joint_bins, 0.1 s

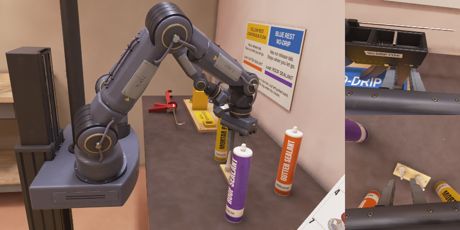R joints -12 34 1 93 -24 59 -4, 492 -138 133, 0 0 -100, -51 86 0, 30. L joints 0 38 -21 101 -30 -18 15, 643 320 114, 82 1 -57, 2 -100 1, 24. Torso joints 539. Base. Camera 189 -927 559, 11 93 -36, 99 -10 4

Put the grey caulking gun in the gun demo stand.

128 128 128 128 128 128 128 70 128 129 128 128 129 127 128 1 128 128 128 128
